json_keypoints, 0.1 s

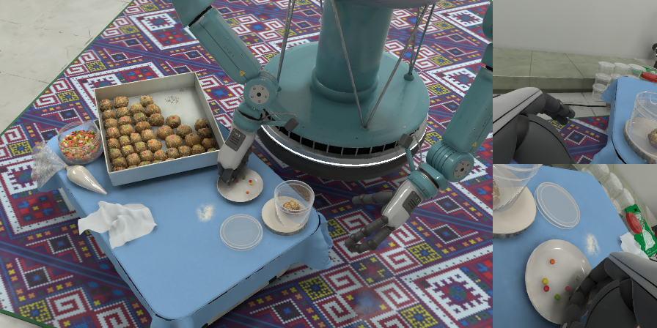R 348 -191 5, -23 -6 -97, 90 -40 -19, 0, tips 18 39 106, 19 51 107, 6 43 69. L 428 90 32, 3 -76 -65, -100 -3 0, 96, tips 15 12 123, 21 -106 124, 4 -106 125. Camera 1102 39 851, -67 -18 -72, -28 96 2
{"right": {"points": [375.9, -184.0, 121.6, 339.5, -186.7, 6.9, 357.4, -194.7, 3.1], "thumb": [17.7, 38.6, 105.8], "index": [19.3, 50.7, 107.1], "middle": [6.2, 43.3, 69.2]}, "left": {"points": [424.9, 180.7, 110.7, 370.0, 88.0, 32.3, 485.9, 91.9, 32.2], "thumb": [15.2, 11.9, 123.1], "index": [21.2, -105.6, 124.3], "middle": [4.1, -106.2, 125.3]}}

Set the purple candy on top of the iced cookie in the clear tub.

{"right": {"points": [370.0, -176.6, 121.8, 341.2, -182.0, 5.0, 359.3, -190.1, 2.6], "thumb": [17.6, 39.7, 105.7], "index": [19.3, 50.1, 107.2], "middle": [6.1, 43.4, 69.9]}}
